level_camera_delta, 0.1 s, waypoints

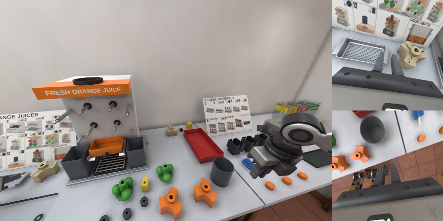R 310 354 249, -2 99 15, 100 0 10, 15. L -687 481 321, -18 59 79, 97 0 23, 20. Base. Camera 545, 0 42 91, 100 0 0

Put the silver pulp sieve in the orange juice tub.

R500500500 L495530510500500500510 B500500500
